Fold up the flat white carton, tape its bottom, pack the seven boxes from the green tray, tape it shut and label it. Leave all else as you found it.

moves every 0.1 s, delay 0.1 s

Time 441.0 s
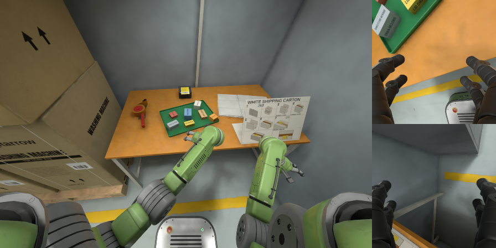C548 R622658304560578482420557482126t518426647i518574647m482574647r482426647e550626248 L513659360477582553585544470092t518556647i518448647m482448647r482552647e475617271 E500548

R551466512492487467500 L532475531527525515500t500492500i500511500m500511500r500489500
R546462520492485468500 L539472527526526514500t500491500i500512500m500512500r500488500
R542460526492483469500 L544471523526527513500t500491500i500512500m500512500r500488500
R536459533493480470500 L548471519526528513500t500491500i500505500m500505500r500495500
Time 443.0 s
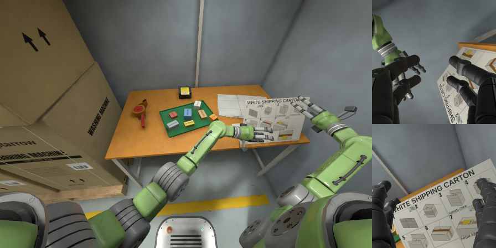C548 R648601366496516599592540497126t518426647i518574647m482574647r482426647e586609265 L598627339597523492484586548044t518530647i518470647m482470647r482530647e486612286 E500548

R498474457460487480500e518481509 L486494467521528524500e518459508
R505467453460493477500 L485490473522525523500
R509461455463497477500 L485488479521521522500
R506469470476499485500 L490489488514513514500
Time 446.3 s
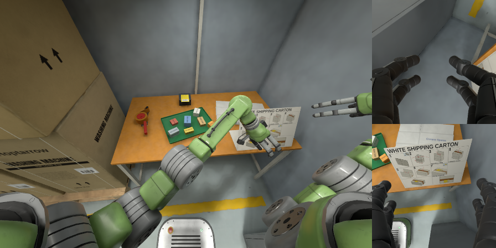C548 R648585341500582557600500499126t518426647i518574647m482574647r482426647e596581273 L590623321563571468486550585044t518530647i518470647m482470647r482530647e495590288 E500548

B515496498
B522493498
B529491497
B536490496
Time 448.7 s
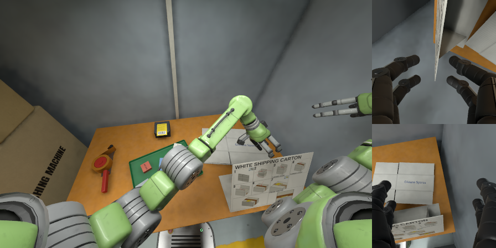C548 R648585341500582557600500499126t518426647i518574647m482574647r482426647e595580271 L590623321563571468487550585044t518530647i518470647m482470647r482530647e494590287 E500548

hold
hold
hold
hold
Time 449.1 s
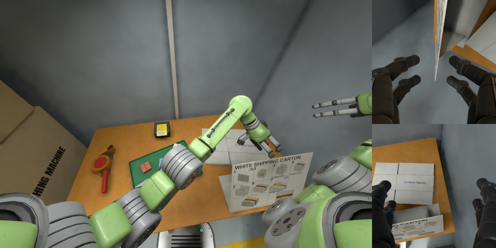C548 R648585341500582558600500499126t518426647i518574647m482574647r482426647e596580273 L590623321563571469487550586044t518530647i518470647m482470647r482530647e495590288 E500548

hold
hold
hold
hold
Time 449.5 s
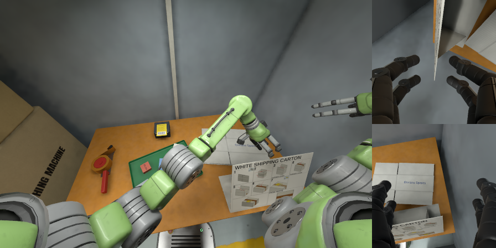C548 R648585342500582557600500499126t518426647i518574647m482574647r482426647e596580272 L590623321563571468486550585044t518530647i518470647m482470647r482530647e495590288 E500548

L505511495t500497500i500503500m500503500r500497500
L511523493t500491500i500505500m500505500r500495500
L514530491500501500500t500495500
L515528490t500495500i500505500m500505500r500495500
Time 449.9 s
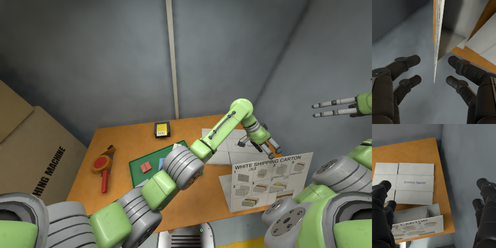C548 R648585341501582557600500499126t518426647i518574647m482574647r482426647e596581273 L593628320563571468486550585039t518527647i518472647m482472647r482528647e496592288 E500548

L517527490t500496500i500505500m500505500r500495500
L518524488501500500500i500505500m500505500r500495500
L517520489t500496499i500506499m500506499r500494499
L514517490t500488496i500517494m500517494r500483494
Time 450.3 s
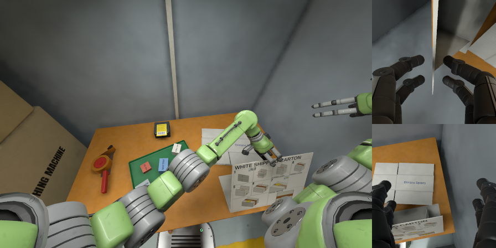C548 R648585341500582557600500499126t518426647i518574647m482574647r482426647e596581273 L600639316563571468488550586027t518521647i518478647m482478647r482522647e501595287 E500548

L508510494t500500501i500501500m500501500r500499500
Re502499501 Lt500503501e503505501
Li500492503m500492503r500508503
hold
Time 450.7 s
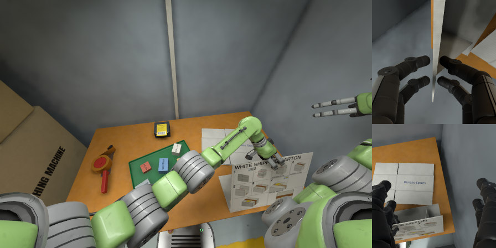C548 R648585342500582557600500499126t518426647i518574647m482574647r482426647e596580273 L604644314563571468488550586017t518517646i518484645m482484645r482516645e503596286 E500548

Lt500497500i500502500m500502500r500498500
Lt500495500i500504500m500504500r500496500
hold
Lt500495500i500504500m500504500r500496500
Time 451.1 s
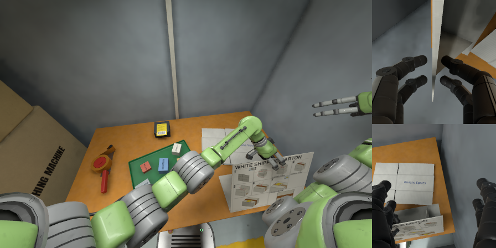C548 R648584341500582557600500499126t518426647i518574647m482574647r482426647e596579273 L604643314563571468487550586019t518517646i518482646m482482646r482517646e504596286 E500548

Lt500495500i500504500m500504500r500496500
Li500504500m500504500r500496500
Lt500495500i500504500m500504500r500496500
Lt500495500i500504500m500504500r500496500
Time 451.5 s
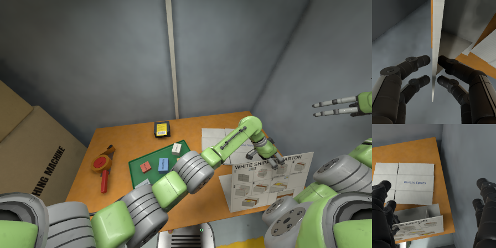C548 R648584342500582557600500499126t518426647i518574647m482574647r482426647e596579273 L604643314563571468487550586008t518511646i518487646m482487646r482513646e503596286 E500548

Li500504500m500504500r500496500
Lt500496500i500504500m500504500r500496500
Lt500501500i500505500m500505500r500495500
Lt500501500i500499500m500499500r500495500
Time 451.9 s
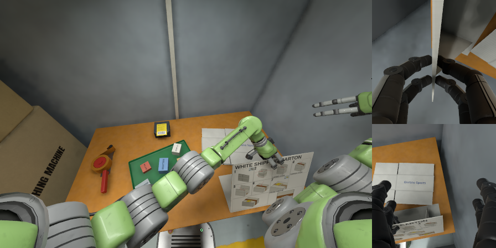C548 R648584341500582557600500499126t518426647i518574647m482574647r482426647e596579273 L604643314563571468487550586001t518507647i518491647m482491647r482509646e503596286 E500548

Lt500493497i500508496m500508496r500493497
Lt500487494i500517491m500517491r500484491
Lt500483492i500523488m500523488r500478487
Lr500480488
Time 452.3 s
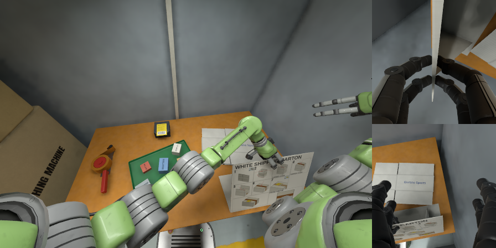C548 R648584341500582557600500499126t518426647i518574647m482574647r482426647e596579273 L604644314563571468487550586000t518506646i518492646m482492646r482506646e503596286 E500548

L499499498499501499500
L499499499494504497500
L499498499489507494500
L499496497486509492500
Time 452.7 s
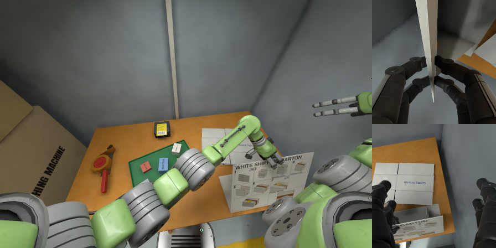C548 R648584342500582557600500499126t518426647i518574647m482574647r482426647e596579273 L605644314563569464490553584000t518505646i518492646m482492646r482506646e504595288 E500548

L499490494486508492500
L498474497492505495500
L496461502497500498500i500523487m500523487r500482490
L491459507500493499500
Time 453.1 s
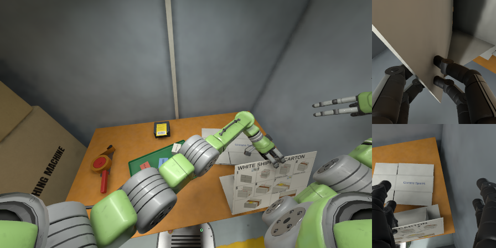C548 R648584341500582557600500499126t518426647i518574647m482574647r482426647e595579272 L605637313564555447504567574000t519505646i518491647m482492646r482506645e507588295 E500548

L484466510500487500500
L484476508500488499500
L491486504499493499500
hold
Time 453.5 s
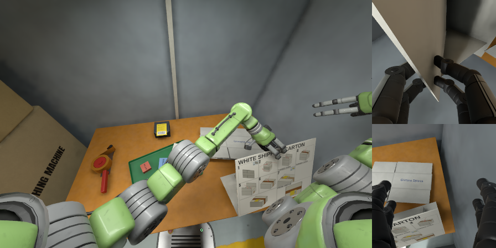C548 R648584341500582557600500499126t518426647i518574647m482574647r482426647e596579273 L601625317571555457493567574000t519505646i518492646m482492646r482506645e500589292 E500548

hold
hold
L499497498
hold
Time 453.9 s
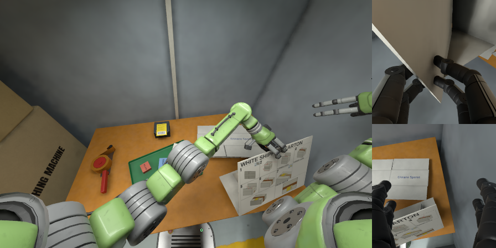C548 R648584341500582557600500499126t518426647i518574647m482574647r482426647e595579272 L601625317571555457492567574000t519505646i518492646m482492646r482506645e499589291 E500548

L495497500500498499500
Re502499501 L487494508500488499500e484522489
L479492515500477499500e472532479
L474490517500472499500e468530473
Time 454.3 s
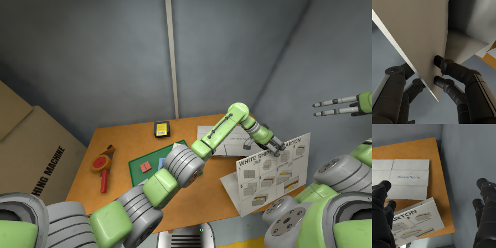C548 R648584341500582557600500499126t518426647i518574647m482574647r482426647e595579272 L598624320576555465484567572000t519505646i518492646m482492646r482506645e496592289 E500548

L474489518500471499500e471522473
L475491517500471499500e474518474
L476491517500471500500e477514475
L475490516500471500500
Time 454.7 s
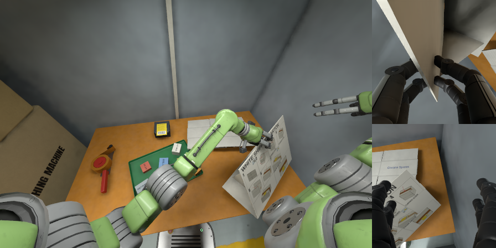C548 R648583341500582557600500499126t518426647i518574647m482574647r482426647e596579273 L588621329584555499457567560000t519505646i518492646m482493646r482506645e483603278 E500548

L473491515500471500500
L471490513500471499500m500522488r500482491
L470490511500471499500
L470490511501471500500
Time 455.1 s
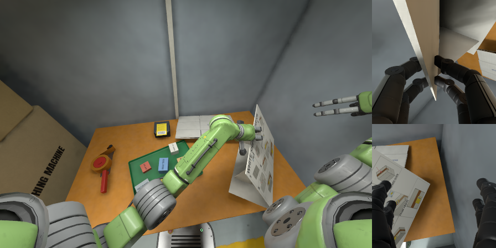C548 R648584342500582557600500499126t518426647i518574647m482574647r482426647e596579273 L579618336578555529438568540000t519505646i518492646m482493646r482506646e475606268 E500548

L470490512501470500500
L469490512500470500500r500480489
L466491512500470500500t500484491i500520489m500520489r500479488
L463491512501470501500
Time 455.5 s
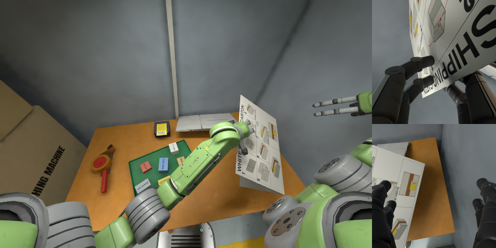C548 R648584342500582557600500499126t518426647i518574647m482574647r482426647e596579273 L564613343558555560427568508000t519508647i518494645m482494646r482508647e471607261 E500548

L460491512501469501500t500481490i500518491m500519489
L457492513500468502500i500522491m500519490
L454493514500467503500t499484492i500526489m500515492
L450493514500466504500t499487493i500531487m500511494r500472484
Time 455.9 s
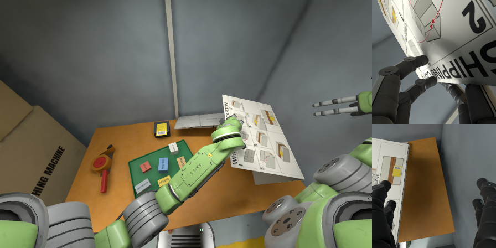C548 R648584342500582557600500499126t518426647i518574647m482574647r482426647e595579273 L549609349533554578431570480005t519503645i518482648m482499643r482514650e470607259 E500548

L448492514499466503500t499490495m500512493
L444490515500467502500t498487493
L443492514500469502500
L441490512500472501500
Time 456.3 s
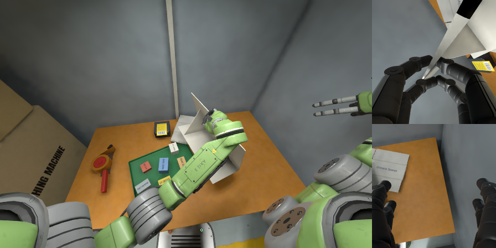C548 R648584342500582557600500499126t518426647i518574647m482574647r482426647e596579273 L526606356494555583445568451000t517506646i518490647m482500642r482509647e473604261 E500548

L440491512500474500500
L439494513500477500500
L439495513500479500500
L438496513500481499500t501489494i500526485
